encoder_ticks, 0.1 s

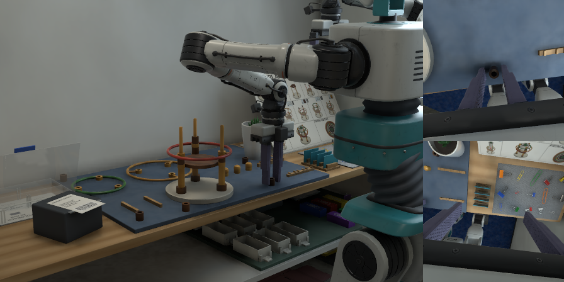R joints 117 46 -94 100 -69 102 -124, 435 -220 304, 0 0 -100, 0 -100 0, 128. L joints 96 33 -118 122 -99 67 -89, 339 119 31, 0 0 -100, 1 -100 0, 32. Torso joints 389. Base. Camera -804 1261 552, 75 -61 -25, -63 -78 0
3374,2574,981,3191,1263,3205,634,128,3140,2419,708,3438,920,2806,1033,32,389,0,0,2048

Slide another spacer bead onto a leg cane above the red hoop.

3374,2574,981,3191,1263,3205,634,128,3134,2418,705,3436,912,2802,1035,32,389,0,0,2048
